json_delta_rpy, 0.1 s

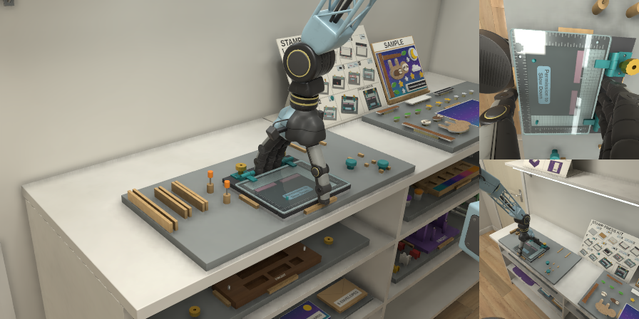R 612 267 907, 5 2 -100, 95 29 5, 152, tips 0 -91 176, 30 87 179, 0 87 179, -30 87 179. Base. Camera -283 802 1439, 83 -37 -43, -39 -92 3

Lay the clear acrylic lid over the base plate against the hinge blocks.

{"arm": {"thumb": {"thumb_x": 0.0, "thumb_y": -2.1, "thumb_z": -1.0}, "index": {"index_x": 0.0, "index_y": 2.7, "index_z": -0.6}, "middle": {"middle_x": 0.0, "middle_y": 2.3, "middle_z": -0.6}, "ring": {"ring_x": 0.0, "ring_y": 2.2, "ring_z": -1.1}}}
